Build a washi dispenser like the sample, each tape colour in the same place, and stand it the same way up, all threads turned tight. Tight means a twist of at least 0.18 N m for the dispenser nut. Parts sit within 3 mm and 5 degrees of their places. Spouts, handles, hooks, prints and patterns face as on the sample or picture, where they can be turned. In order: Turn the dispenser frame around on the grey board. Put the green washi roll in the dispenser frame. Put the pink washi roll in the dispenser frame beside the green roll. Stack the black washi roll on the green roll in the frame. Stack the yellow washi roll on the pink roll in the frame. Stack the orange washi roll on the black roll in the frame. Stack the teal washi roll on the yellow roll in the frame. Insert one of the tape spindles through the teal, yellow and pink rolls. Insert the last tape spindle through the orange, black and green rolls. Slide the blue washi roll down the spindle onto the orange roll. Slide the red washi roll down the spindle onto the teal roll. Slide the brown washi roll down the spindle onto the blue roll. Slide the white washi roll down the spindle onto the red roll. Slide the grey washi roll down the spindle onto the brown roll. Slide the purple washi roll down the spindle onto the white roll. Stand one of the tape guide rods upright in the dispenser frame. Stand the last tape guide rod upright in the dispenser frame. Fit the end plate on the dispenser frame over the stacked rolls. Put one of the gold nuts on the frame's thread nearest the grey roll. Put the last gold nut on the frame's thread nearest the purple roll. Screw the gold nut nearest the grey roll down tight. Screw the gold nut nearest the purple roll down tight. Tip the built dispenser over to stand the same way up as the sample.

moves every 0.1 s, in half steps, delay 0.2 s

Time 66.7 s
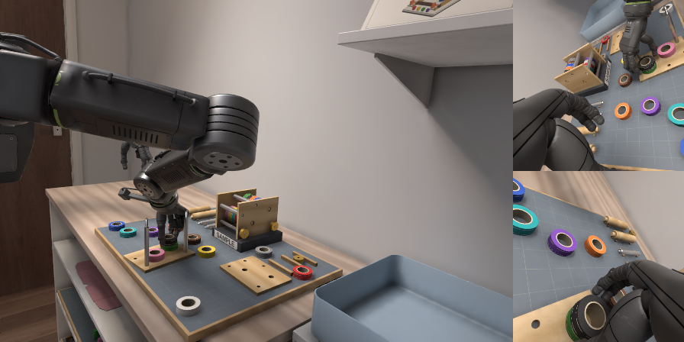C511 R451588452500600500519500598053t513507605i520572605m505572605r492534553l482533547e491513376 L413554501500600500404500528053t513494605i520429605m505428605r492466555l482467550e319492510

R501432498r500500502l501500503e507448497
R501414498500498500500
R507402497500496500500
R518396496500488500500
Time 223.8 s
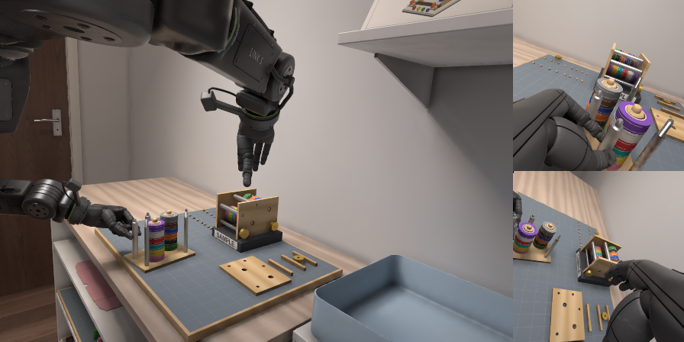C511 R499534397500600500492500600081t513478597i518598599m503599600r489598598l476592583e473480308 L435580436579552467462499407005t513474605i513450606m505463557r492465550l482466546e317549422

Rt500505503i500486503m500488502r500488501 Lt500507500i499491500m500500502r500500502l500500501
Rt500507504i500490501m500489501r500489500l500493503 Lt500505499i500492499r500501503l500501502
Rt500508504i500490500m500488500r500488500l500497501 Lm500499503r500502503l500501502
Rt500512503i500496500m500494500r500494500l500497501 Lt500500499m500500502r500501503l500501502
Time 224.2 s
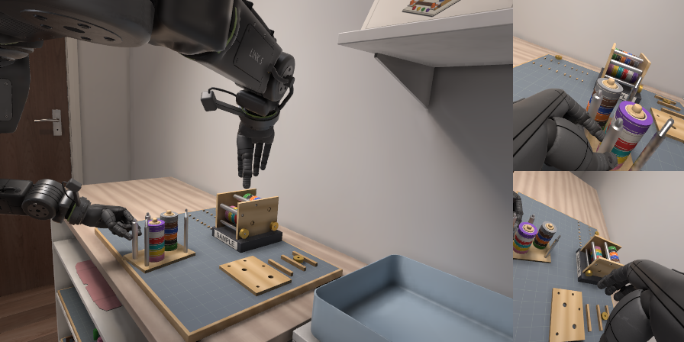C511 R499534397500600500492500600081t513485601i518581606m503583605r490582602l477580590e473480308 L435580436579552467462499407013t513479605i512445606m506463558r492465551l482466546e317549422

Rt500512502i500496500m500495500r500496500l500496501 Lt500499500m500500502l500501502
Rt500512501i500497500m500497500l500497501 Ll500500501
Rt500510500 Lm500500501r500500501l500500501
Rt500501500 Lm500500501
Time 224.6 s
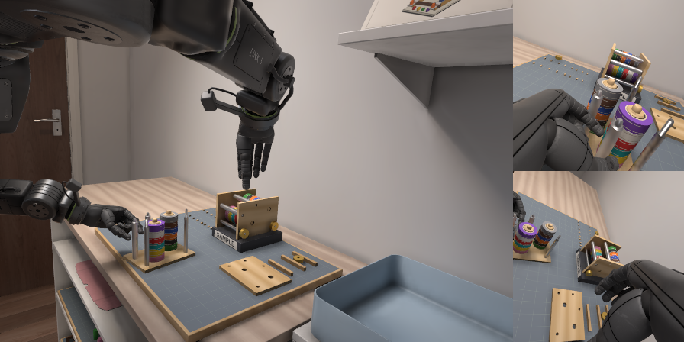C511 R499534397500600500492500600062t513499605i517574606m503574606r490573602l477575591e473480308 L435580436579552467462499407015t513480604i513441605m506463561r492466555l482468549e317549422

hold
Rt500501500 Lm500500501
Rt500501500
hold
Rt500501500
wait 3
Rt500502500
hold
hold
Rt500499500i500499500m500499500
Rt500504500i500496500m500498500
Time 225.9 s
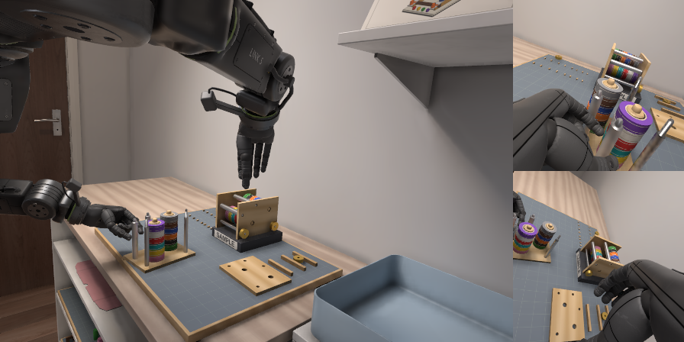C511 R499534397500600500492500600050t513507605i517570606m503571605r490573602l477574592e473480308 L435580436579552467462499407015t513480604i513441605m506463562r492467555l482467549e317549422

Rt500501500i500499500m500500499
Rt500501500i500499500m500499500
Rt500499499i500502500m500501500
R498498503501498498500
R500498507502492497500
R501498516505484494500 L496498502
R506500526507472490500 L490496503e493500513
R509508536509464487500 L483492507e484496515
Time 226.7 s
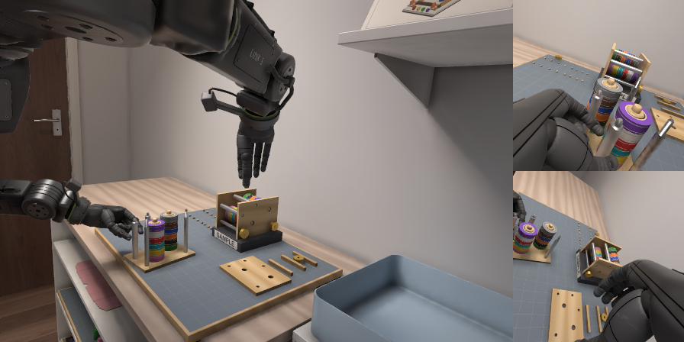C511 R499534398501600501489499599052t513507604i517572606m503571605r490573602l477574592e473480308 L435580436579552467462499407015t513480604i513441605m506463562r492467555l482467549e317549422

R511522543512458484500 L472488512
R512546545513454485500 L465484517
R512574545515452483500 L464478523
R512596545515452483500e541518562 L467468538
